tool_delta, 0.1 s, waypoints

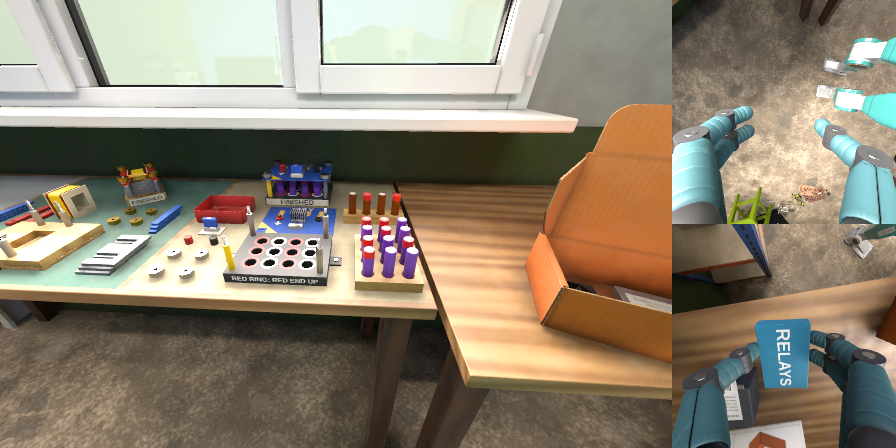R 778 170 195, -5 100 -6, -99 -4 17, 51, tips 0 -34 145, 12 34 146, -12 34 147. L -248 167 10, 4 99 12, 79 4 -61, 67, tips 0 43 145, 12 -42 146, -12 -41 146. Base. Head -46 30. Camera 309, 0 50 87, 100 0 0

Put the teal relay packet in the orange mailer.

R515528502500500502486t500508499i500494499m500494499 L500501500500499500501t500500500i500500500m500500500 B500501500 E502500
